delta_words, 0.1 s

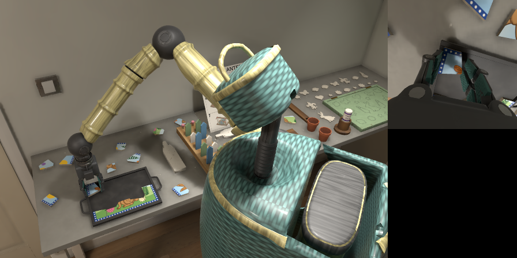R -413 1018 885, 0 100 0, 91 0 41, 52. Base. Camera 1057, 0 63 78, 100 1 0

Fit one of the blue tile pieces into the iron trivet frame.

R left 1 up 4 away 4 cw 1 open 12 B500500500
